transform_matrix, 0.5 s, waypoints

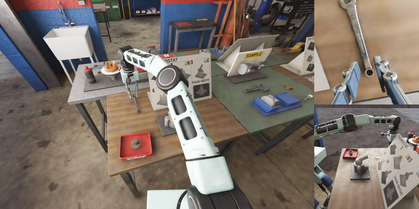R 650 280 907, 0 -1 -100, -32 95 -1, 30. Base. Camera 1 134 1459, 71 -1 -71, -2 -100 0
matrix: -0.949 -0.317 0.004 0.650 -0.317 0.949 -0.010 0.280 0.000 -0.010 -1.000 0.907; gripper: 0.030
base: 0.000 0.000 0.000

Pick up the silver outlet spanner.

matrix: -0.951 -0.308 0.003 0.649 -0.308 0.951 -0.009 0.280 0.000 -0.010 -1.000 0.880
